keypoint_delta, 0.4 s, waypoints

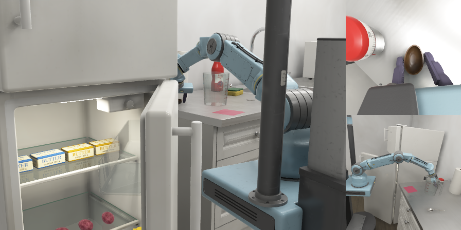R 7 291 1760, -9 85 52, 99 2 13, 41. Base. Camera 309, 0 20 98, 100 0 0

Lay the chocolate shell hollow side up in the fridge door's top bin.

R499494514502510479501511480 B500500500
